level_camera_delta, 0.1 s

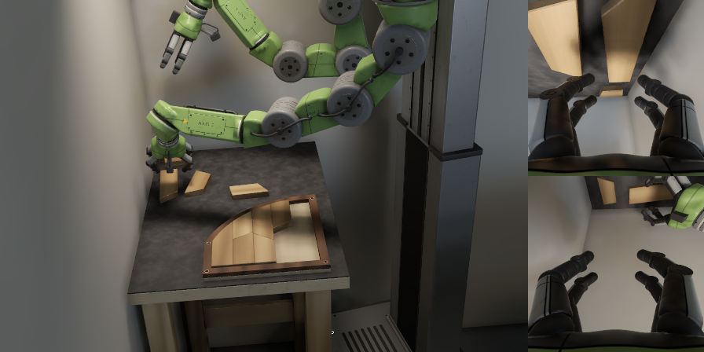R -296 581 1726, -52 85 -3, 4 0 -100, 60, tips 18 -38 147, 18 38 147, -18 38 147, -18 -38 147. L -318 841 1610, -13 81 58, -99 -8 -12, 60, tips 19 38 146, 18 -38 147, -18 -38 146, -18 38 146. Base. Camera 910, -3 49 87, 100 6 0

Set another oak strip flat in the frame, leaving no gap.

R500500500500500500501t500500500i500500500m500500500r500500500 L492516498500500500501t500500500i500500500m500500500r500500500 B500500500
